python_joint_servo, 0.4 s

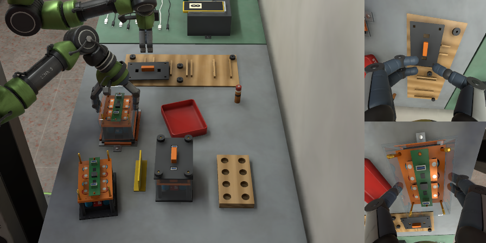R joints -63 -8 109 -32 -76 -126, 301 82 92, 1 0 -100, -99 -17 0, 90, tips 0 -54 146, 12 53 147, -12 53 146. L joints 14 -17 121 -40 -99 -101, 326 357 116, 0 0 -100, -21 98 0, 25, tips 0 21 129, 12 -20 131, -12 -20 131. Torso joints 783. Base. Camera 685 -898 1004, -14 71 -69, 98 19 0
right.servo_j([-1.100, -0.144, 1.901, -0.567, -1.333, -2.197])
right.gripper.move(0.090)
right.move_thumb(0.000, -0.054, 0.146)
right.move_index(0.012, 0.053, 0.147)
right.move_middle(-0.012, 0.053, 0.146)
left.servo_j([0.250, -0.294, 2.106, -0.706, -1.734, -1.758])
left.gripper.move(0.025)
left.move_thumb(0.000, 0.021, 0.129)
left.move_index(0.012, -0.020, 0.131)
left.move_middle(-0.012, -0.020, 0.131)
torso.move(0.783)
base.move(0.000, 0.000, 0.000)

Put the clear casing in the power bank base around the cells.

right.servo_j([-1.099, -0.145, 1.902, -0.566, -1.332, -2.201])
right.gripper.move(0.075)
right.move_thumb(0.000, -0.045, 0.146)
right.move_index(0.012, 0.046, 0.147)
right.move_middle(-0.012, 0.046, 0.147)
left.gripper.move(0.091)
left.move_thumb(0.000, 0.065, 0.147)
left.move_index(0.012, -0.063, 0.148)
left.move_middle(-0.012, -0.063, 0.148)
